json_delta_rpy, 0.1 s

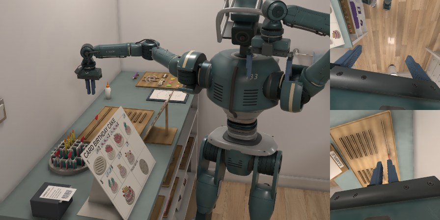R 31 -759 219, -1 0 -100, 23 -97 0, 13. L 314 161 540, 0 0 -100, 0 100 0, 110. Base. Camera 1588 440 1001, -81 -41 -42, -45 89 -1

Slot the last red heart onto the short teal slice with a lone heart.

{"right": {"position": {"x": -13.2, "y": -4.3, "z": -18.4}}}
